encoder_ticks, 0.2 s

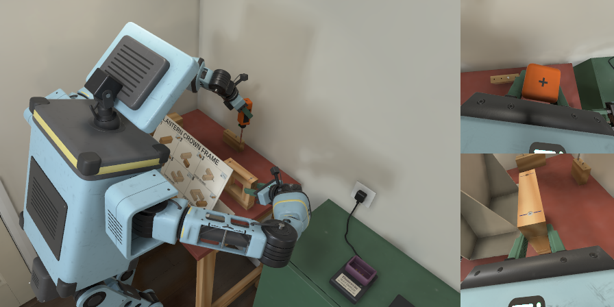R joints 102 55 -104 86 -26 53 -94, 512 -203 108, -1 87 -50, 100 1 0, 37. L joints 127 14 -104 74 -100 56 -131, 678 17 275, 60 -20 -77, -32 -95 0, 42. Torso joints 461. Base. Camera -239 -782 1072, 55 52 -65, 73 -67 8
3205,2677,867,3027,1750,2656,976,37,3493,2204,860,2888,914,2683,556,42,461,0,0,2048

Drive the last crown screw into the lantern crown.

3203,2677,867,3026,1752,2657,974,0,3470,2222,848,2833,904,2677,548,32,461,0,0,2048
